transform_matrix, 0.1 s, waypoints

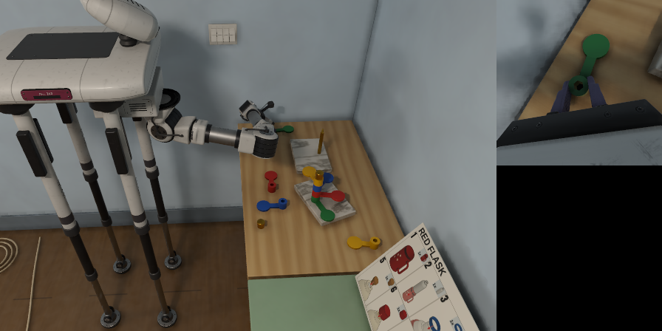R 668 364 22, 51 40 -76, 63 -78 1, 31. Base. Camera 466 -1173 1124, 5 75 -65, 100 -6 0
matrix: 0.585 0.631 0.509 0.668 0.488 -0.775 0.401 0.364 0.648 0.014 -0.762 0.022; gripper: 0.031
base: 0.000 0.000 0.000

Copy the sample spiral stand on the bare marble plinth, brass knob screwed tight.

matrix: 0.590 0.625 0.511 0.668 0.482 -0.780 0.398 0.364 0.648 0.012 -0.762 0.021; gripper: 0.000
